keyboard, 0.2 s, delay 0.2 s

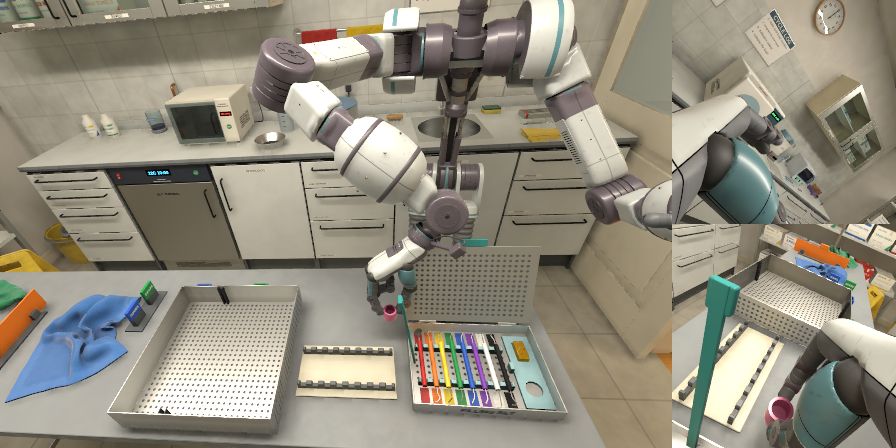R 71 599 475, -1 98 -22, -100 -1 3, 12, tips 22 35 153, 23 79 155, 9 56 78. L 429 294 293, -100 -1 -1, -1 12 99, 119, tips 21 14 152, 30 -130 154, 6 -130 154. Base. Camera 703, -5 60 80, 100 8 0

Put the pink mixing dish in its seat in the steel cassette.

R> d23 r1 s11 q7 x12
